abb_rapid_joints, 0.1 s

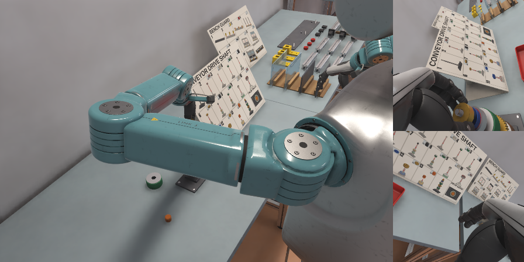R joints 52 86 -60 134 47 -60 59, 404 -338 212, 0 0 -100, 100 0 0, 96, tips 15 -12 123, 21 106 124, 4 106 125. L joints 104 47 -108 104 74 -45 31, 530 162 243, 0 2 -100, -82 57 1, 25, tips 15 -26 124, 24 -66 125, 6 -66 125. Torso joints 352. Base. Camera -194 554 844, 69 -39 -61, -54 -84 -6
T_ROB_R: MoveAbsJ [51.7,86.2,-60.1,134.4,47.2,-59.6,58.9], vmax, fine, tool0;
T_ROB_R: g_MoveTo 96.0;
T_ROB_R: Set_thumb [15.0,-12.0,123.1];
T_ROB_R: Set_index [21.2,105.6,124.3];
T_ROB_R: Set_middle [4.1,106.3,125.3];
T_ROB_L: MoveAbsJ [104.3,46.7,-107.9,104.4,74.3,-44.9,31.0], vmax, fine, tool0;
T_ROB_L: g_MoveTo 25.3;
T_ROB_L: Set_thumb [14.8,-26.1,124.0];
T_ROB_L: Set_index [24.4,-66.4,125.0];
T_ROB_L: Set_middle [6.0,-66.3,124.7];
Set_torso [352.4];
Set_base [0.0,0.0,0.0];

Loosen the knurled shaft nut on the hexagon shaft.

T_ROB_R: MoveAbsJ [51.7,86.3,-60.0,134.4,47.3,-59.6,58.9], vmax, fine, tool0;
T_ROB_L: MoveAbsJ [103.7,43.6,-106.8,109.3,58.0,-58.5,65.7], vmax, fine, tool0;
T_ROB_L: g_MoveTo 10.3;
T_ROB_L: Set_thumb [16.9,-47.6,117.5];
T_ROB_L: Set_index [22.0,-56.0,122.1];
T_ROB_L: Set_middle [6.0,-56.8,121.7];
Set_base [-0.1,0.0,0.0];
